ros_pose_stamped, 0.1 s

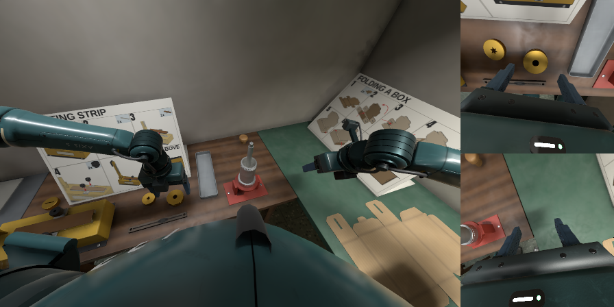R 427 -237 134, 46 11 -88, 23 -97 0, 68. L 331 222 65, -1 0 -100, 20 -98 0, 88. Base. Head 6 48. Camera 108 9 523, 67 7 -74, 10 -99 0
right_pose: {position: {x: 0.4273, y: -0.2366, z: 0.1342}, orientation: {x: -0.963, y: -0.112, z: -0.241, w: 0.030}}
right_gripper: {position: 0.0682}
left_pose: {position: {x: 0.3314, y: 0.2220, z: 0.0647}, orientation: {x: 0.995, y: 0.103, z: -0.005, w: 0.001}}
left_gripper: {position: 0.0882}
base: {forward: 0.0000, left: 0.0000, turn_left: 0.000}
head: {pan: 0.104, tilt: 0.837}

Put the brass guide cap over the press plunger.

right_pose: {position: {x: 0.4277, y: -0.2368, z: 0.1343}, orientation: {x: -0.963, y: -0.112, z: -0.241, w: 0.030}}
left_pose: {position: {x: 0.3336, y: 0.2280, z: 0.0438}, orientation: {x: 0.995, y: 0.104, z: -0.002, w: -0.001}}
base: {forward: 0.0001, left: 0.0000, turn_left: 0.000}
